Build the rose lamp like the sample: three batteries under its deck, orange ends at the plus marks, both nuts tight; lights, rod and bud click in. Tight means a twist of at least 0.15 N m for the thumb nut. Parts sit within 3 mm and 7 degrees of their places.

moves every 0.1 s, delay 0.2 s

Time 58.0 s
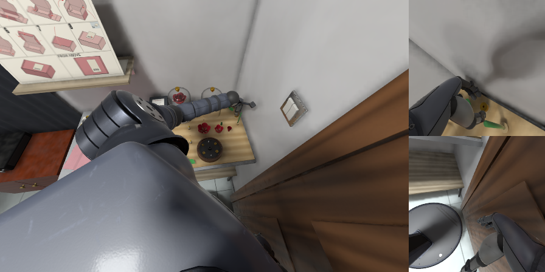C560 R547685218467590473560542568096t515488623i521606624m504606625r487607622l472604602e502612153 L555672392511599494457499410032t515476624i524430625m506429625r490459566l479461560e468612336 E551560

L501513499
L500514500
L500512500
L500509500
L500506500
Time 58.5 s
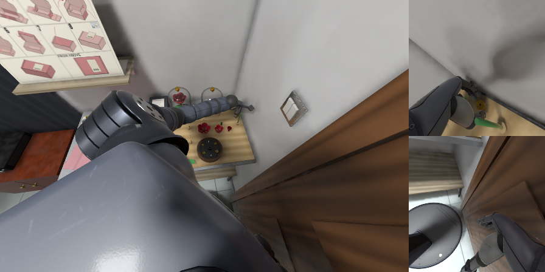C560 R547685218467590473560542568096t515488623i521606624m504606625r487607622l472604602e502612153 L555678392511599495457500410032t515476624i524430625m506429625r490459566l479461560e469613334 E551560

L500503500
L500501500
hold
Lt500496500i500503500m500504500
Li500504500
Lt500496500m500504500
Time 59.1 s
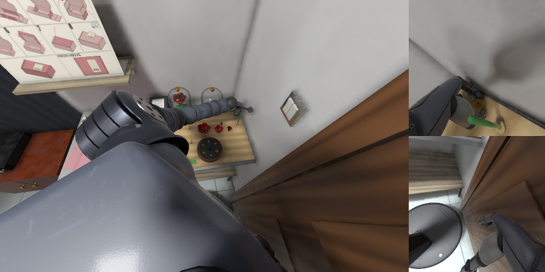C560 R547685218467590473560542568096t515488623i521606624m504606625r487607622l472604602e502612153 L555680392511599495457500410032t515476624i524430625m506429625r490459566l479461560e470614333 E551560

Lt500496500i500504500m500504500
Li500504500m500504500
Lt500497500i500504500m500504500
Lt500497500i500504500m500504500
Lt499501500i500504500m500505500
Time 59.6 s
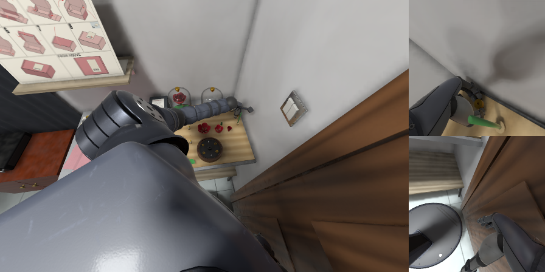C560 R547685218467590473560542568096t515488623i521606624m504606625r487607622l472604602e502612153 L555680392511599495457500410020t515471624i524436625m506436625r490459566l479461560e470614333 E551560

Lt499500500i499500500m500501500
Lt500494498i499502499m500501499r500500499l500500499
Lt501486497i499503499m500503498r500500497l500500497
Lt501489497
Li500505499r500500497l501500497
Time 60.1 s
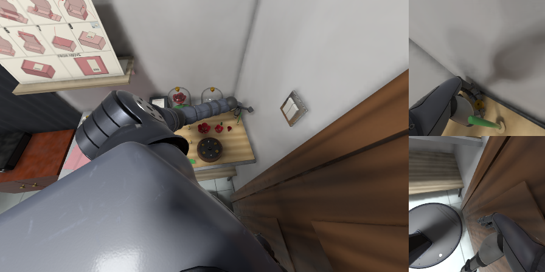C560 R547685218467590473560542568096t515488623i521606624m504606625r487607622l472604602e502612153 L555680392511599495457500410018t515471624i523438625m506438625r490459566l479461560e470614333 E551560

Lm500505498r500500497l501499498
Ll501499498
Lr500500497l500500498
hold
L500499500r500499497l500500498
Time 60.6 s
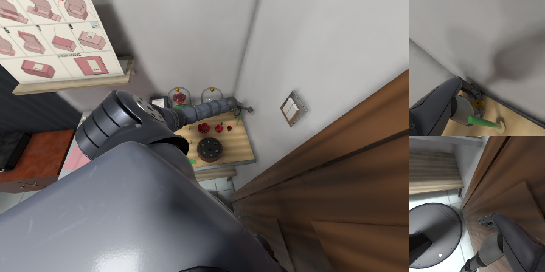C560 R547685218467590473560542568096t515488623i521606624m504606625r487607622l472604602e502612153 L555680392511599495457500410016t515469624i524438625m507438625r490459561l479460555e470614333 E551560

L500492500
L500483500
L500471500r499499498l500499498
L499461498
L492456488500501500500
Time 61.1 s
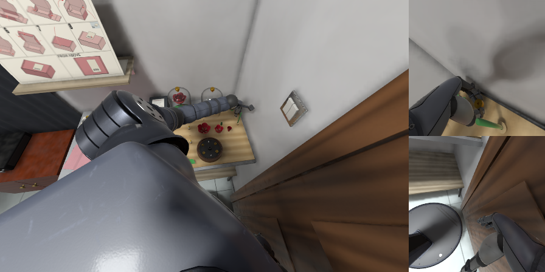C560 R547685218467590473560542568096t515488623i521606624m504606625r487607622l472604602e502612153 L555675391511599495457500410016t515469624i524438625m507438625r490459558l479460553e469614334 E551560

L485457475499503500500e467490507
L478464463499505500500t502489497i499506498m499505498r500499499l500499500
L473472456500505500500t502488497m499506498
L470479452500504500500t502487497i498507498
L470484450499505500500m500507498
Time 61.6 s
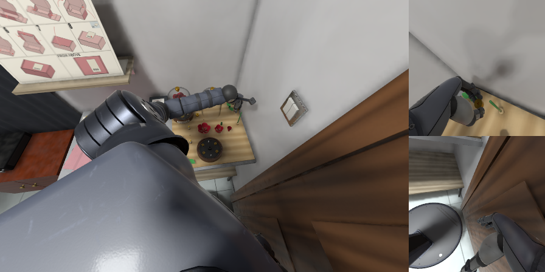C560 R547685218466590473560542568096t515488623i521606624m504606625r487607622l472604602e502612153 L548654379512599495452501412015t516468624i524439625m506438625r490458556l478458551e455609337 E551560

L470489450499505501500t500487496
L469493449499505501500e463485492
L469497449499504500500e464483490
L469500449499504500500
L469506449500505500500
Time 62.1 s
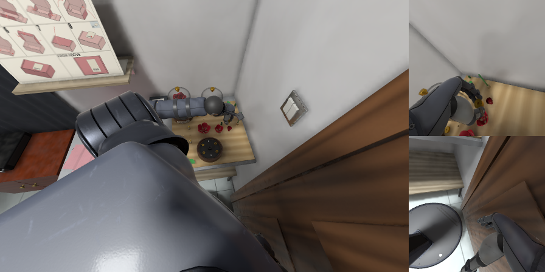C560 R547685218466590473560542568096t515488623i521606624m504606625r487607622l472604602e502612153 L531646353511599494445501416015t516468624i523438626m506439625r490457556l478458551e433603333 E551560

L470512450500505501500
L472520453499505501500
L475529458499504500500
L482535469500504500500e485502477
L489537481500504500500
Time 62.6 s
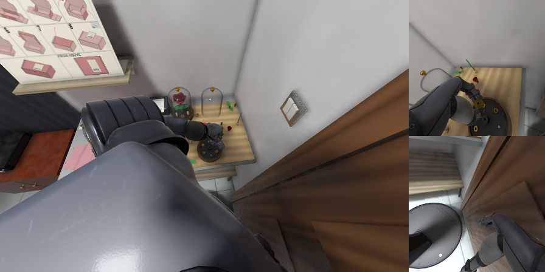C560 R547685218467590473560542568096t515488623i521606624m504606625r487607622l472604602e502612153 L515653326510599493438500421015t516468624i523438626m506439625r490457556l478458551e416597323 E551560

L495530491
L498521497499501500500t499488496i499508497
L500511500
hold
hold
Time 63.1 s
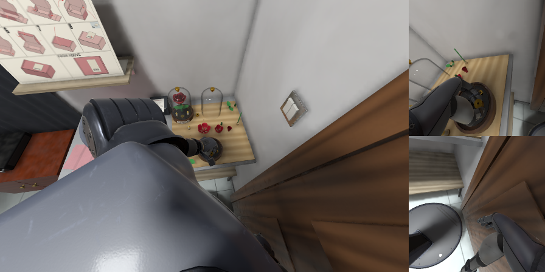C560 R547685218467590473560542568096t515488623i521606624m504606625r487607622l472604602e502612153 L511669319510599492435500424015t516468624i523439625m506439625r490457556l478458551e412599314 E551560

Lt500487496i499506498m500506497
hold
hold
hold
hold
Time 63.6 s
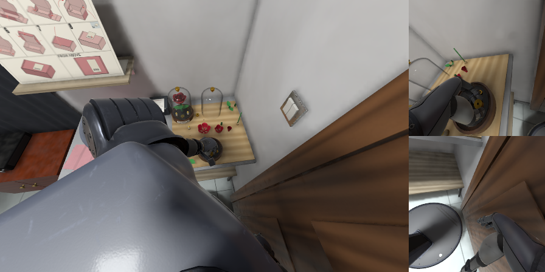C560 R547685218467590473560542568096t515488623i521606624m504606625r487607622l472604602e502612153 L511669319510599492435500424015t515468624i524439625m506439625r490457556l478458551e412600314 E551560

L500500501501500501500
L500502501
L500504500
L500505500
L500505500
L500504500
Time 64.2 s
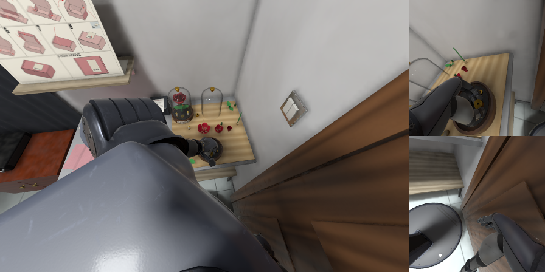C560 R547685218467590473560542568096t515488623i521606624m504606625r487607622l472604602e502612153 L511670319509599493435500424015t515468624i524439625m506439625r490457556l478458551e412600313 E551560

L500504500
L500503500
L500502500
L500501500
hold
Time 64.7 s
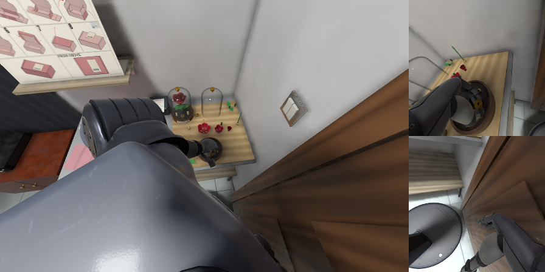C560 R547685218467590473560542568096t515488623i521606624m504606625r487607622l472604602e502612153 L511672319509599493435500424015t515469624i524439625m506439625r490457556l478458551e413601312 E551560

hold
Lt500493498i499503499m500503499
Lt499500500i500501500m500501500
Lt500501500i500498500m500498500
Lt500503500i500497500m500497500
L500501500t500503500i500496500m500496500
Lt500506500i500493500m500493500r500501502l500501501
Lm500494500r500502506l501502505
Lr500501504l500501503
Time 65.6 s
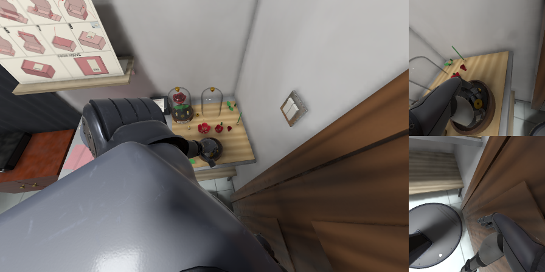C560 R547685218467590473560542568096t515488623i521606624m504606625r487607622l472604602e502612153 L511673319509599493435500424022t515472624i524435625m506435625r490457556l478458551e413601312 E551560

Lr500501503l501502505
Li500499500r500501505l501501504
L500498500502500503500m500499500l501501504
L501496499506500508500r500500504
L502496499507500508500l500500501
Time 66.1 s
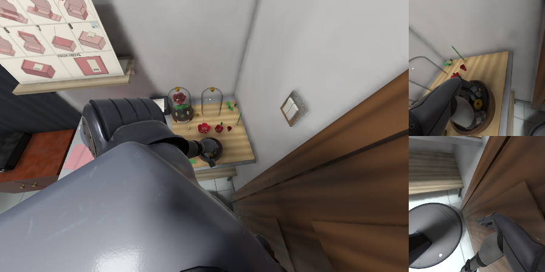C560 R547685218467590473560542568096t515488623i521606624m504606625r487607622l472604602e502612153 L511673319508599493435500424032t515477624i524430625m506430625r490460563l479461558e413602312 E551560

L501497500504500504500
L500499500
hold
hold
Lt500498500
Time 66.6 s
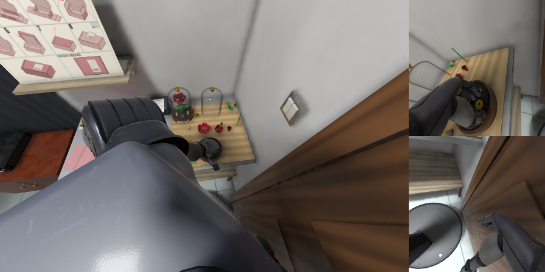C560 R547685218467590473560542568096t515488623i521606624m504606625r487607622l472604602e502612153 L511671319500600500435500424033t515477624i524430625m506429625r490460566l479461559e415605311 E551560

Lt501493499i499502500m500502500r500500499l500500499
Lt500498500i499500500m500501500r500500501l500500501
Lt500495499i500502500m500503500r500500499l500500499
Lt499500500i501500500m500501500r500500501l500500501
Lt500496499i500502499m500502499r500500499l501500499
L500501500t500503500i500501500m500500501r500500501l501500501
Lt500503501m500500501
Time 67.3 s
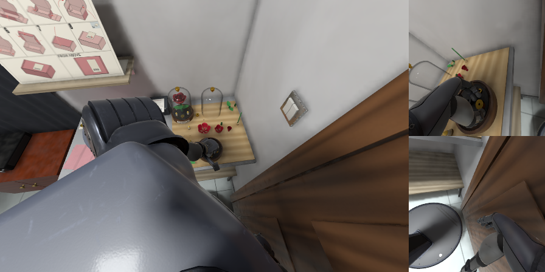C560 R547685218467590473560542568096t515488623i521606624m504606625r487607622l472604602e502612153 L511671319500600500435500424025t515472624i524431625m506432625r490460565l478461559e416605311 E551560

L500501500i500502501m500504501
Li500503501m500506500
Li500504500m500506499
Li500506500m500506500
Li500506500m500505500
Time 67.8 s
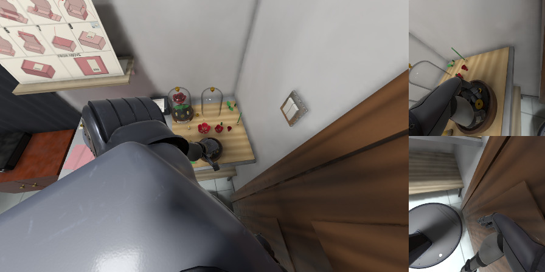C560 R547685218467590473560542568096t515488623i521606624m504606625r487607622l472604602e502612153 L511672319500600500435500424025t515475625i524434626m506436626r490460566l479461560e416605310 E551560

Li500505500m500505500
Lt500496499i500502499m500501499
Lt501492498i499503498m500502498r500500498l500500498
Lt501488497i499505498m500504497r500500497l500500497
Lm500505498
L500500499500513500500t501491498i499506498r500500497l501500497
L500501499500535500500m500505498r500500497e498464547
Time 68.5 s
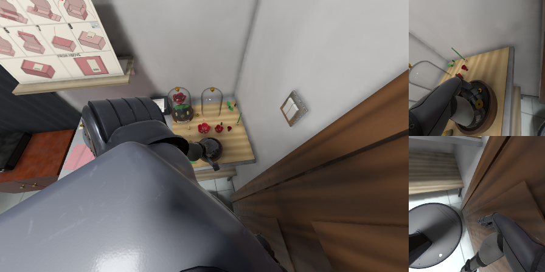C560 R547685218467590473560542568096t515488623i521606624m504606625r487607622l472604602e502612153 L511672319500600500435500424016t515470624i524439625m506441625r490460565l479461558e416606310 E551560

L500501499500549501500l501499498
L500501499499551501500r500500497l500500498
L499501499499546500500l500500498
L499500499499537500500
L499501499499529500500r500499498l500499498
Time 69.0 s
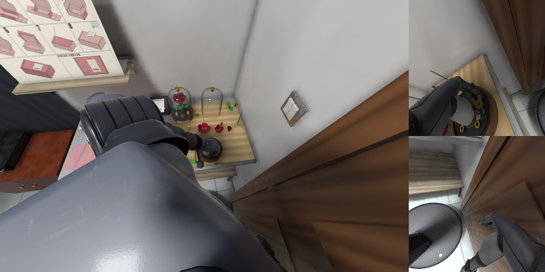C560 R547685218467590473560542568096t515488623i521606624m504606625r487607622l472604602e502612152 L511672319499600501403500477015t515470624i524439625m506441625r490460561l479460555e418588332 E551560

L498501499499526500500
L498501500500525500500
L498501500500525501500t500492498r499499498l500499499
L498501500500525501500
L498501500500525501500e515496510
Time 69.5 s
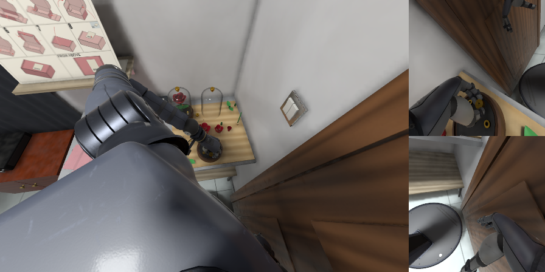C560 R547685218467590473560542568096t515488623i521606624m504606625r487607622l472604602e502612153 L511672319500600501406500534015t516469624i524439625m507441625r490459558l479460552e427576347 E551560

L498501500500525501500t499493498i499507498r500498499l500499499
L498501500499531501500
L498501500499542501500
L499501500499551501500
L499501500500555501500e538516508
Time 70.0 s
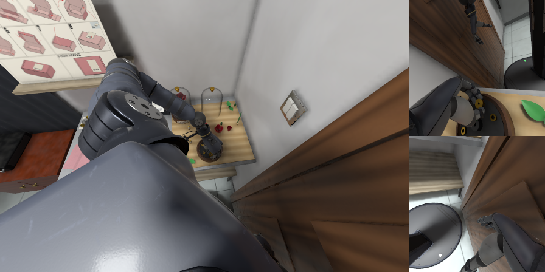C560 R547685218467590473560542568096t515488623i521606624m504606625r487607622l472604602e502612153 L511672320500600501433499574015t516469623i524438625m507440625r490457556l478458551e435575352 E551560

L498501500500556501500
L499501501500556501500
L499501501500556501500
L499500501501555501500e543509502
L499500501501555501500
